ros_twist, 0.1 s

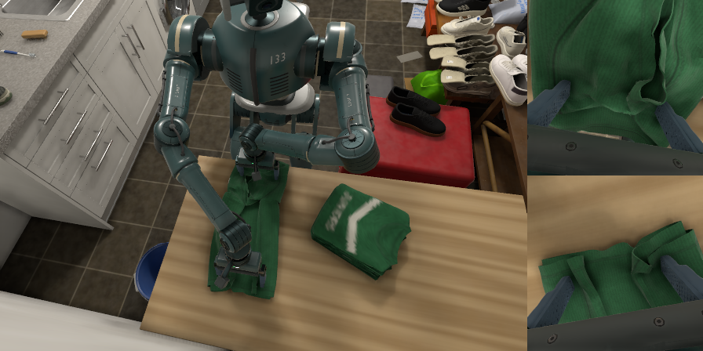R 621 28 838, 30 0 -95, 1 -100 0, 109. L 277 10 837, 1 -1 -100, 2 -100 1, 108. Base. Camera 759 190 1738, -46 -16 -87, -19 98 -8

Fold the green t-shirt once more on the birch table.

right_twist: {linear: {x: 0.000, y: 0.000, z: 0.000}, angular: {x: 0.00, y: 0.00, z: 0.00}}
right_gripper: {position: 0.110}
left_twist: {linear: {x: -0.021, y: -0.005, z: 0.000}, angular: {x: 0.00, y: 0.00, z: 0.00}}
left_gripper: {position: 0.108}
cmd_vel: {linear: {x: 0.000, y: 0.000}, angular: {z: 0.00}}
